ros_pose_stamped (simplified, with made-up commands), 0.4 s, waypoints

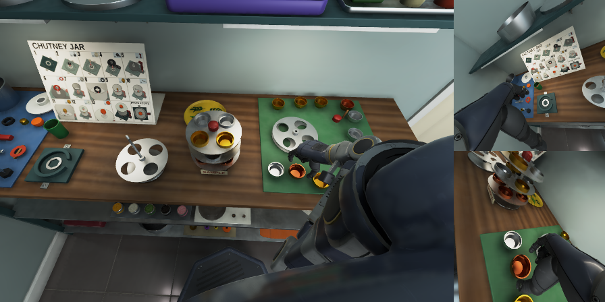R 300 -374 63, 0 0 -100, 97 26 0, 43, tips 15 7 124, 15 86 125, 7 43 74, -10 40 66, -21 39 59. L 485 367 394, 0 0 -100, -100 0 0, 96, tips 15 12 123, 21 -106 124, 4 -106 125, -13 -107 122, -28 -104 102. Base. Head -22 57. Camera 97 -26 656, 50 -21 -84, -38 -92 0
right_pose: {position: {x: 0.2997, y: -0.3743, z: 0.0630}, orientation: {x: -0.608, y: -0.794, z: -0.001, w: 0.001}}
right_gripper: {position: 0.0425}
right_thumb: {thumb_x: 0.0151, thumb_y: 0.0072, thumb_z: 0.1244}
right_index: {index_x: 0.0151, index_y: 0.0861, index_z: 0.1254}
right_middle: {middle_x: 0.0066, middle_y: 0.0433, middle_z: 0.0737}
right_ring: {ring_x: -0.0096, ring_y: 0.0404, ring_z: 0.0658}
right_little: {little_x: -0.0214, little_y: 0.0390, little_z: 0.0593}
left_pose: {position: {x: 0.4848, y: 0.3672, z: 0.3936}, orientation: {x: 0.707, y: -0.707, z: 0.000, w: 0.002}}
left_gripper: {position: 0.0960}
left_thumb: {thumb_x: 0.0151, thumb_y: 0.0120, thumb_z: 0.1231}
left_index: {index_x: 0.0211, index_y: -0.1057, index_z: 0.1242}
left_middle: {middle_x: 0.0040, middle_y: -0.1062, middle_z: 0.1253}
left_ring: {ring_x: -0.0125, ring_y: -0.1069, ring_z: 0.1215}
left_little: {little_x: -0.0281, little_y: -0.1044, little_z: 0.1022}
base: {forward: 0.0000, left: 0.0000, turn_left: 0.000}
head: {pan: -0.392, tilt: 0.996}

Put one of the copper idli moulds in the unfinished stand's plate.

right_pose: {position: {x: 0.3006, y: -0.3733, z: 0.0570}, orientation: {x: -0.607, y: -0.795, z: -0.001, w: 0.000}}
right_gripper: {position: 0.0426}
right_thumb: {thumb_x: 0.0153, thumb_y: 0.0070, thumb_z: 0.1243}
right_index: {index_x: 0.0151, index_y: 0.0863, index_z: 0.1254}
right_middle: {middle_x: 0.0066, middle_y: 0.0436, middle_z: 0.0734}
right_ring: {ring_x: -0.0096, ring_y: 0.0402, ring_z: 0.0652}
right_little: {little_x: -0.0214, little_y: 0.0392, little_z: 0.0598}
left_pose: {position: {x: 0.4848, y: 0.3670, z: 0.3936}, orientation: {x: 0.707, y: -0.707, z: 0.000, w: 0.001}}
base: {forward: -0.0002, left: 0.0000, turn_left: 0.000}
